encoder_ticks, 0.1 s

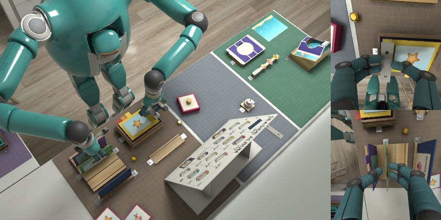R joints 70 74 -53 97 97 -89 39, 465 -298 948, -6 16 -99, 100 1 -6, 13, tips 0 -15 146, 12 15 147, -12 14 147. L joints 94 32 -81 93 -93 81 -10, 439 -2 886, -1 0 -100, 0 -100 0, 18, tips 0 19 130, 12 -16 131, -12 -16 131. Torso joints 473. Base. Camera 916 -425 2016, -34 36 -87, 65 76 6
2840,2885,1449,3157,3157,1034,2490,13,0,-15,146,12,15,147,-12,14,147,3114,2416,1131,3101,995,2971,1930,18,0,19,130,12,-16,131,-12,-16,131,473,0,0,2048

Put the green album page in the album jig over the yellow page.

2819,2880,1443,3159,3142,1054,2486,13,0,-15,146,12,14,146,-12,15,147,3107,2411,1126,3095,987,2964,1928,3,0,11,125,12,-10,128,-12,-10,129,473,0,0,2048
